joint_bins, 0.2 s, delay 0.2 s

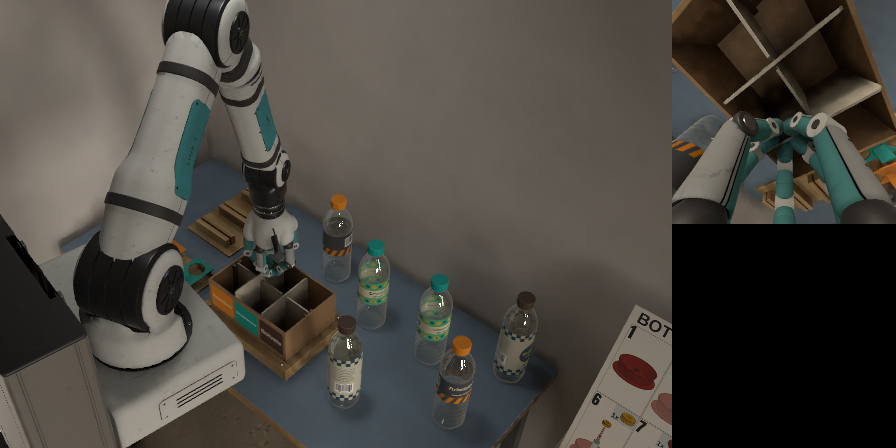R joints -32 42 118 -3 19 -66, 438 228 115, 2 -1 -100, -18 98 -2, 10, tips 0 -13 145, 12 -5 145, 7 11 145, -7 11 145, -12 -5 145. Torso joints 792. Base. Camera -215 -757 1294, 47 57 -67, 78 -62 2

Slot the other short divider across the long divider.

128 128 128 128 128 128 11 128 128 128 128 128 128 128 128 128 128 128 128 128 128 128 128 128 128 128
